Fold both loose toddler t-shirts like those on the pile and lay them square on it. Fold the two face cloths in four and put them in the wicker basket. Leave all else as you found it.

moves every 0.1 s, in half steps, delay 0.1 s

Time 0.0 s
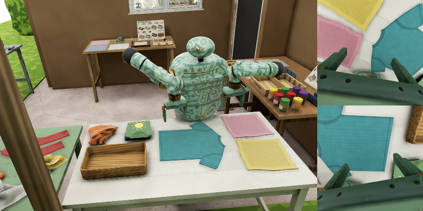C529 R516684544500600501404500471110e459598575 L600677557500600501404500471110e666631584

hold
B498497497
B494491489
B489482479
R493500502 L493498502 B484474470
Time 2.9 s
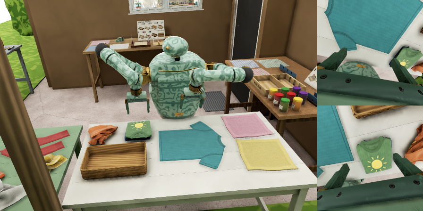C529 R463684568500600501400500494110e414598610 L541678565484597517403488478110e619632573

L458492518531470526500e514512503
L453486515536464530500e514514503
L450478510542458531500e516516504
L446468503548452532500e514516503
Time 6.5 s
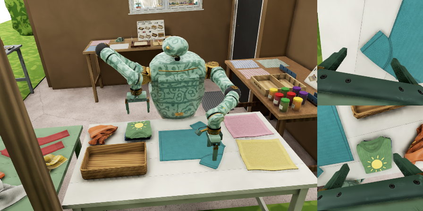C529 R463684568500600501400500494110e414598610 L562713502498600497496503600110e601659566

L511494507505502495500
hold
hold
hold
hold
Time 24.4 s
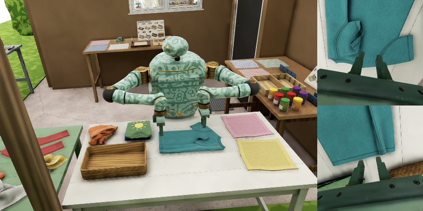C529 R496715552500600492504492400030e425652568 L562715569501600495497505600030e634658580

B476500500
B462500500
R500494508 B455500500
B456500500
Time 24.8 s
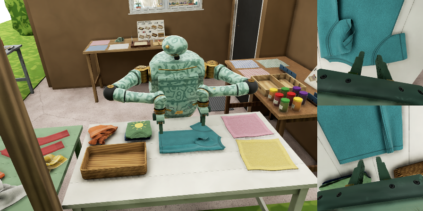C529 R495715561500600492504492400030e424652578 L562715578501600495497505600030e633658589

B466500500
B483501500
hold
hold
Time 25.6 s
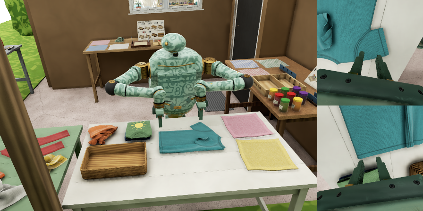C529 R495714576500600491504491400030e424652592 L561715593501600495497505600030e632658604

hold
hold
R500510510502500500500 L502510517502500500503
R500522518506500500500 L504524532504500501500
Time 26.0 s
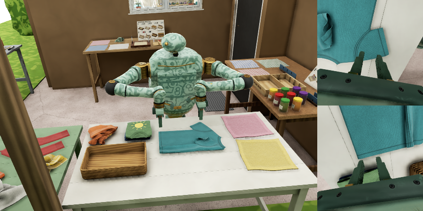C529 R495715576500600492504492400030e424652592 L561715593501600495497505600030e632658604

R501534523508500500500 L505536538504500501500
R500544525508500500500 L504546540506500501500
R501552523508500500500 L502552532
R500552516506500500500 L501552521504500499500
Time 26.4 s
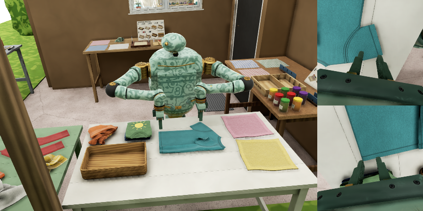C529 R495722580500600497503497400030e424656592 L562722600500600498497502600033e634663606

R498544510 L499544512
R499532506 L500532506
R499516504 L501516504
hold
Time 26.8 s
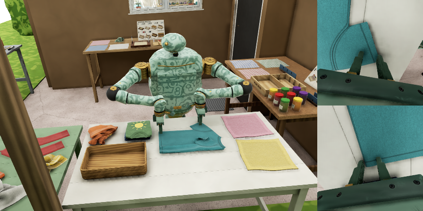C529 R495732583500600500503500400030e424662593 L562732603500600500497500600033e634670607

R500498500 L500498500500500502497
hold
hold
hold
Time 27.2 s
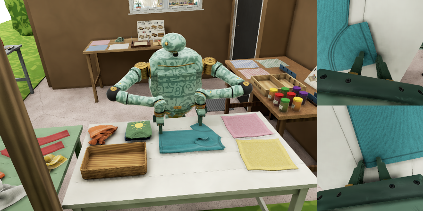C529 R495732583500600500503500400030e424663593 L562733603500600500497500600030e634671608

hold
R500502500 L500502502
R500504500 L500504502500500500503
R500504502 L500504500
R500504502 L500504500
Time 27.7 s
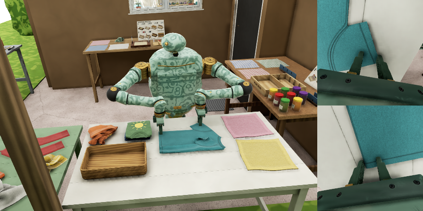C529 R495733583500600500504500400030e424663593 L562733604499600500497500600033e634671608

R500504502 L500504500500500500497
R500504500
R500506500
L500504500498500500496
R500504502502500500503 L500506500498500500509
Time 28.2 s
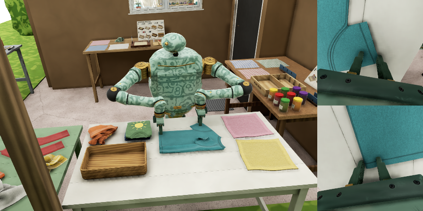C529 R495733583500600499504499400030e424664593 L562733604499600500497500600033e634671608

L500504500
hold
hold
hold
R499504496500500500467 L500504498500500500490
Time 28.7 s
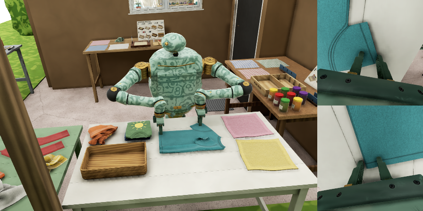C529 R495733583500600500504500400033e424664593 L562733603500600500497500600031e634671608

R500504492 L500504492500500500490
R500504490 L501504488500500500490
R499504487 L501504486500500500490
R499504487 L501504488500500498491
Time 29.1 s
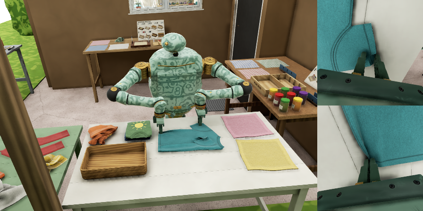C529 R495733582500600499504499400002e425664593 L562733602499600500497500600018e634671608

L500504492500500498494
hold
hold
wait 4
R498500500500502500500 L501490496
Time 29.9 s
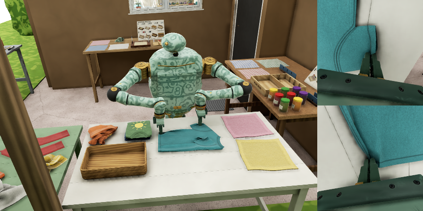C529 R495733580500600500504500400002e425663592 L562733601500600500497500600004e633671607

R498494500 L501474494
R499488498500502500500 L500460490498500501500
R500482500502504500500 L500452485498502501500
R500482498506504501500 L499450479502502500500
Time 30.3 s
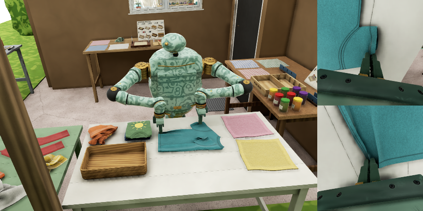C529 R494732580500600500502500400002e424663592 L562728599500600500497500600004e634667607

R499484496510502500500 L499454473504502499500
R498486491514502501500 L500458465506502500500
R499486487514502501500 L499462461506502501500
R501488488516500500500 L500468457506502501500
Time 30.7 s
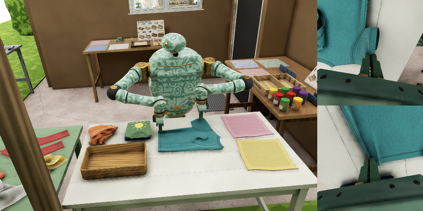C529 R494728579499600507500507400002e425660591 L562718593500600502499498600004e633659604

R501490488516500500500 L501476455508502500500
R500492485516502502500 L499482452510500500500
R500494485516500502500 L500486451510500500500
R500496485516500500500 L500490451510500500500
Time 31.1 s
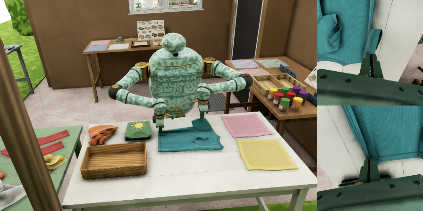C529 R494726575499598519499519402002e428658590 L562713583499600509500491600004e631656602

R500496485516500500500 L500492451510500500500
R500498485516500502500 L500498451510500500500
R500500485516500502500 L500504451510500500500
R501504486516500502500 L499512452510500500500
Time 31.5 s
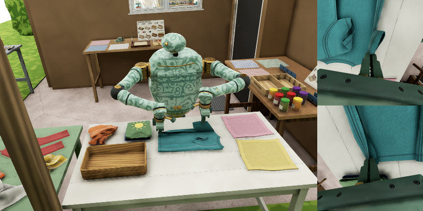C529 R494725572498595531499531405002e433658588 L562711572499598517500483598004e625655599

R500506485516500502500 L499518452510500500500
R500506485515500500500 L499524454510500500500
R500506485515500500500 L499526454510500500500
R500506485514500501500 L500528459510500500500
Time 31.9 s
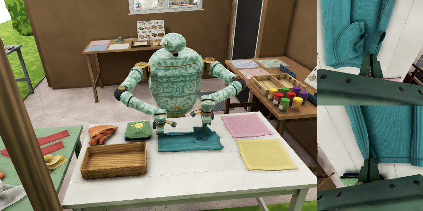C529 R494727568497590543499543410002e438660585 L562715561498597526500474597004e617657595

R500506485514500501500 L501532461508500500500
R500508485514500501500 L500536465508500502500
R499508487512500501500 L498538467508500502500
R500506490510500500500 L498532475504500499500
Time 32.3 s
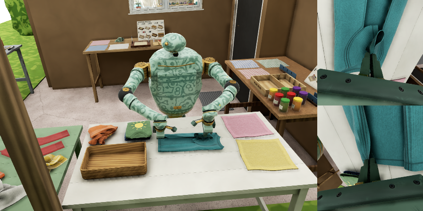C529 R494728565497585553498553415002e445662583 L562722552497594534501466594004e606662591

R500504494506500500500 L500522485502500499500
L501510494
hold
L500500500
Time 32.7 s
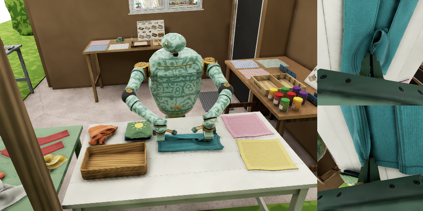C529 R494729563497582557498557418002e449663583 L562727548497593537501463593004e598665590

hold
hold
R501498494498500501500 L499500504
R501498488496498501500 L497500503
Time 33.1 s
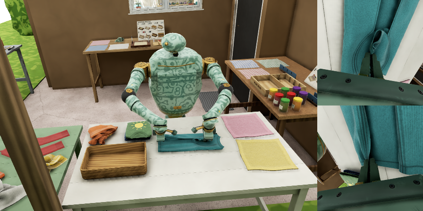C529 R494729563497582557498557418002e449663583 L562727548497593537501463593004e598665590

R500498490 L497500503502500499500
R499498496498500500500
L500498500500500500500
hold
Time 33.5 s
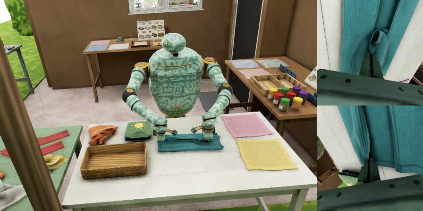C529 R494729561496584555499555416002e450663582 L561728548498593538500462593004e597665590

hold
R500498498496500499528 L501498496494500500526
R500496492490500500500 L501496488487500501500
R501494480484500498500 L501494478484500500500
